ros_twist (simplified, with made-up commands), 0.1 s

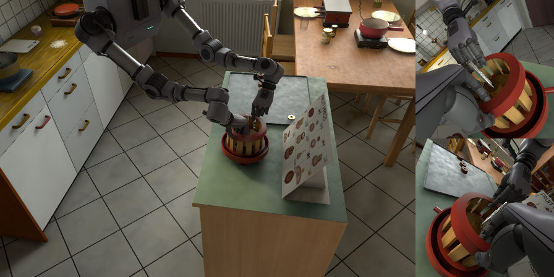R 618 -28 955, 6 6 -100, 15 99 7, 17, tips 15 30 124, 22 61 125, 5 63 125, -13 72 121, -30 58 110. L 633 129 954, 1 -10 -99, -12 99 -10, 8, tips 14 -29 125, 22 -59 126, 5 -45 63, -12 -43 56, -28 -40 51. Base. Camera 1196 -955 1929, -46 58 -67, 80 60 -3

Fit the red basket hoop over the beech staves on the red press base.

right_twist: {linear: {x: -0.002, y: 0.007, z: -0.002}, angular: {x: 0.00, y: 0.00, z: 0.00}}
right_gripper: {position: 0.017}
right_thumb: {thumb_x: 0.000, thumb_y: 0.000, thumb_z: 0.000}
right_index: {index_x: 0.000, index_y: 0.000, index_z: 0.000}
right_middle: {middle_x: 0.000, middle_y: 0.000, middle_z: 0.000}
right_ring: {ring_x: 0.000, ring_y: 0.000, ring_z: 0.000}
right_little: {little_x: -0.002, little_y: 0.015, little_z: 0.000}
left_twist: {linear: {x: 0.003, y: -0.010, z: 0.002}, angular: {x: 0.00, y: 0.00, z: 0.00}}
left_gripper: {position: 0.007}
left_thumb: {thumb_x: 0.000, thumb_y: 0.000, thumb_z: 0.000}
left_index: {index_x: 0.000, index_y: 0.000, index_z: 0.000}
left_middle: {middle_x: 0.000, middle_y: 0.000, middle_z: 0.000}
left_ring: {ring_x: 0.000, ring_y: 0.000, ring_z: 0.000}
left_little: {little_x: 0.000, little_y: 0.000, little_z: 0.000}
cmd_vel: {linear: {x: 0.000, y: 0.000}, angular: {z: 0.00}}
